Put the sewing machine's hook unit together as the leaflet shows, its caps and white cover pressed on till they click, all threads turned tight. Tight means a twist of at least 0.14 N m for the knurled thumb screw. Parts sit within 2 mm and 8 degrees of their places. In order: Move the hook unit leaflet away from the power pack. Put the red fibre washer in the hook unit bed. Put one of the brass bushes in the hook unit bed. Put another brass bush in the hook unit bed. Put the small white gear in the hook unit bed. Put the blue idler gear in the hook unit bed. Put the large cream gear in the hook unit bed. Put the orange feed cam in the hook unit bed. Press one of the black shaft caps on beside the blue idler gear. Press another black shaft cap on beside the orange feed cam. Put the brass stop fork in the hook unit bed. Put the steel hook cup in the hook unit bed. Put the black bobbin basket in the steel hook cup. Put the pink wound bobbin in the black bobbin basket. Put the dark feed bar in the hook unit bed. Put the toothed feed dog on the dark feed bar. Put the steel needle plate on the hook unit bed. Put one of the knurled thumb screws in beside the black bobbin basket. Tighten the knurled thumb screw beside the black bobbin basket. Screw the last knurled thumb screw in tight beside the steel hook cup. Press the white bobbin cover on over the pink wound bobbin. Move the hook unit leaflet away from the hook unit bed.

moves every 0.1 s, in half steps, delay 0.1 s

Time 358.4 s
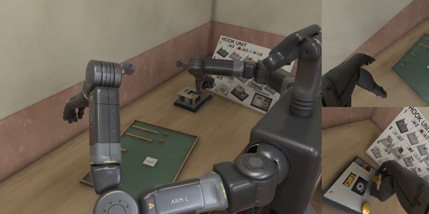C534 R546695576499600500556500583011t516529607i518565608m507545562r490542556l478541551e610649540 L445630424500600500578500437096t515512623i521394624m504394625r487393622l472396602e472635351

R504498501500380500500
R503498500500378500500
R502498501500376500500i500499499e599480493
R500496500500380503500i500498499
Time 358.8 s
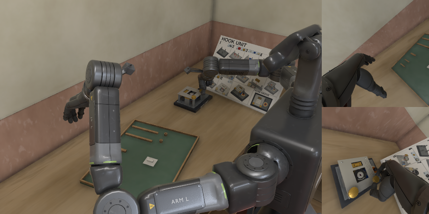C534 R546695577501600499477501597011t516529607i518565608m507545562r490542556l478541551e633645541 L445630424500600500578500437096t515512623i521394624m504394625r487393622l472396602e472635351

R500496500500390503500
R500496500500402503500e536488493
R500496503500410503500
R500494503500412503500
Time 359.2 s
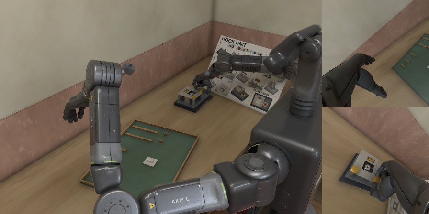C534 R546696577501600500418501558011t517529607i518565607m507545562r490542556l478541551e641643539 L445630424500600500578500437096t515512623i521394624m504394625r487393622l472396602e472635352

R500496503500414503500
R500496500499412502500
R500498500500410500500
R498498499502404501500
